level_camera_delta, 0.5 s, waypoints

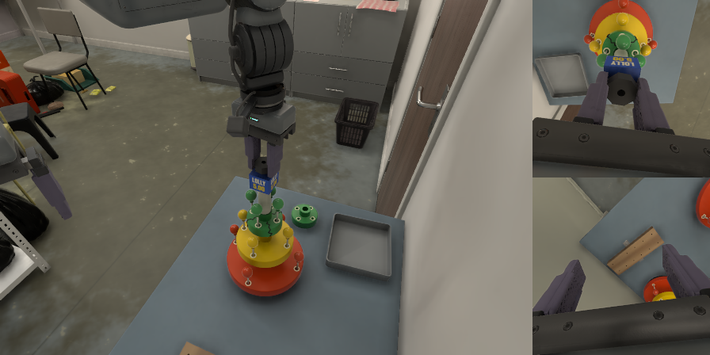R -307 280 227, 0 100 0, 79 0 61, 94. L -7 343 420, 0 100 0, -84 0 55, 33. Base. Camera 1429, 0 67 75, 100 1 0

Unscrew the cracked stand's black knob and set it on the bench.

R500500500 L500499500500381500493 B500500500
